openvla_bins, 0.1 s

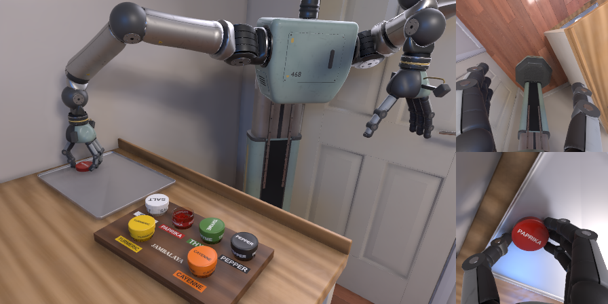R -494 40 1070, -4 92 39, 100 2 5, 59, tips 0 -41 145, 23 27 146, 0 35 147, -23 26 146. L 411 -53 756, -5 92 39, -97 5 -23, 126, tips 0 76 145, 23 -74 147, 0 -74 147, -23 -74 147. Base. Camera 502, 5 -92 -39

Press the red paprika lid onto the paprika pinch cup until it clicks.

128 128 128 128 128 128 85 128 133 127 128 126 127 128 126 128 128 127 127 128 128 128 128 128 128 255 128 128 128 128 128 128 128 128 128 128 128 128 128 128 128
